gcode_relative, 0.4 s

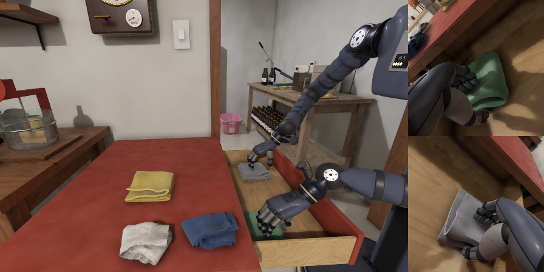R 446 -227 705, 6 0 -100, 100 2 6, 57, tips 15 11 124, 21 83 125, 4 83 125, -13 84 122, -27 85 109. L 509 113 699, 14 1 -99, -99 -2 -14, 52, tips 15 -14 124, 22 -81 125, 4 -81 125, -12 -81 121, -28 -82 109. Base. Camera 720 548 1161, -1 -94 -35, -100 2 -3

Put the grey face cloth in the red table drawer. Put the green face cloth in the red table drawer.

T1 G91 G1 X-3.2 Y-0.1 Z11.4 A0.0 B0.0 C0.0 S58.0
T2 G91 G1 X-3.9 Y0.8 Z11.0 A0.0 B0.0 C0.0 S52.7
T2 M100 (index) -1.4 -0.1 0.9
T2 M100 (middle) 0.7 1.6 -0.1
